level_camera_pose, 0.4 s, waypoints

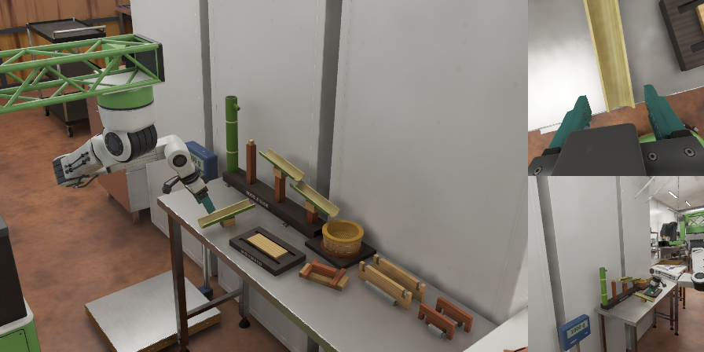R -195 941 1668, 34 92 20, 51 0 -86, 70. Camera 1048, 0 45 90, 100 -1 0
R451735667534592520551500414070

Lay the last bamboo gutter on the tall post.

R466743679538590481544464418070
